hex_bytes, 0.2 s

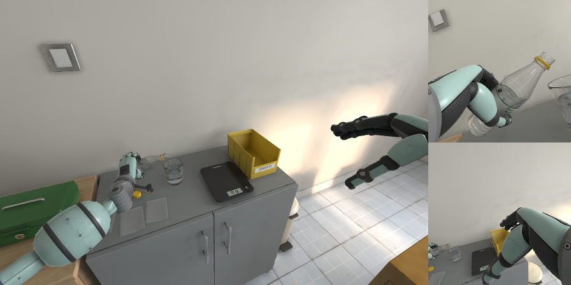R 232 178 267, -63 66 41, 23 -35 91, 96, tips 15 -12 123, 21 106 124, 4 106 125, -13 107 122. L -311 461 595, -5 64 77, 32 74 -60, 52, tips 16 -13 124, 21 -80 125, 4 -81 125, -12 -79 121. Camera 552, 0 50 86, 100 0 0

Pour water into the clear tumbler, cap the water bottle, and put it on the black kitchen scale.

8008008008008008000008008008008008008008008008008008008008008008008008008009D4800800800800800800800800800800800800
